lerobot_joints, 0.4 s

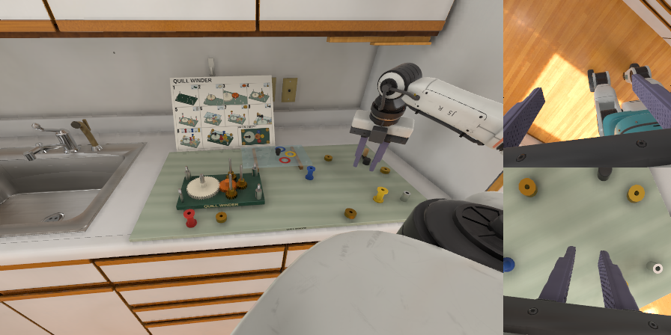R joints 92 123 -79 104 -101 95 61, 181 -691 94, 4 -25 -97, -99 -15 -1, 34. L joints 141 48 -104 117 131 -97 67, 319 192 243, 0 0 -100, 0 -100 0, 128. Torso joints 383. Base. Head -51 35. Camera 125 -69 444, 51 -64 -57, -78 -62 0
{"right_j1.pos": 91.9, "right_j2.pos": 122.7, "right_j3.pos": -79.5, "right_j4.pos": 103.7, "right_j5.pos": -100.9, "right_j6.pos": 94.8, "right_j7.pos": 60.9, "right_grip.pos": 27, "left_j1.pos": 141.4, "left_j2.pos": 48.3, "left_j3.pos": -104.4, "left_j4.pos": 117.4, "left_j5.pos": 131.1, "left_j6.pos": -97.2, "left_j7.pos": 67.4, "left_grip.pos": 100, "t1.pos": 382.7, "forward.pos": 0.0, "left.pos": 0.0, "turn_left.pos": 0.0, "pan.pos": -51.4, "tilt.pos": 34.9}

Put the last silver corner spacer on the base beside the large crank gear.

{"right_j1.pos": 92.7, "right_j2.pos": 130.7, "right_j3.pos": -81.4, "right_j4.pos": 93.0, "right_j5.pos": -94.1, "right_j6.pos": 99.0, "right_j7.pos": 55.9, "right_grip.pos": 27, "left_j1.pos": 141.5, "left_j2.pos": 48.3, "left_j3.pos": -104.3, "left_j4.pos": 117.3, "left_j5.pos": 131.1, "left_j6.pos": -97.2, "left_j7.pos": 67.3, "left_grip.pos": 100, "t1.pos": 382.2, "forward.pos": 0.0, "left.pos": 0.0, "turn_left.pos": 0.0, "pan.pos": -51.4, "tilt.pos": 34.9}
